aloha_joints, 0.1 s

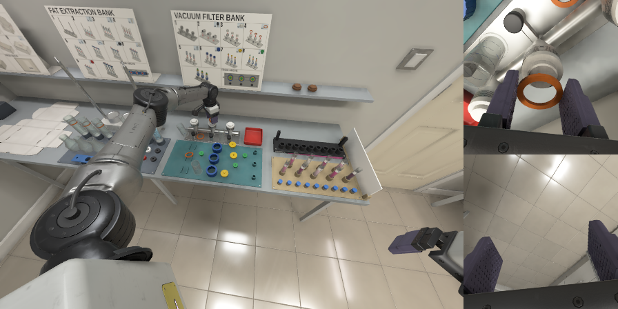R joints 105 37 -86 109 106 -98 74, 464 -138 1199, 0 0 -100, 0 -100 0, 94. L joints 79 65 -104 47 103 -69 -23, 501 693 907, 0 0 -100, 5 100 0, 46. Torso joints 374. Head 55 54. Camera 201 60 1514, 33 48 -81, 82 -57 0
[1.372, 1.129, -1.810, 0.812, 1.806, -1.208, -0.394, 0.49, 1.833, 0.653, -1.499, 1.910, 1.847, -1.716, 1.285, 1.00, 0.374, 0.966, 0.949]

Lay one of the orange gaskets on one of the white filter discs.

[1.367, 1.141, -1.811, 0.831, 1.803, -1.199, -0.388, 0.47, 1.833, 0.653, -1.499, 1.911, 1.847, -1.716, 1.285, 1.00, 0.374, 0.966, 0.949]
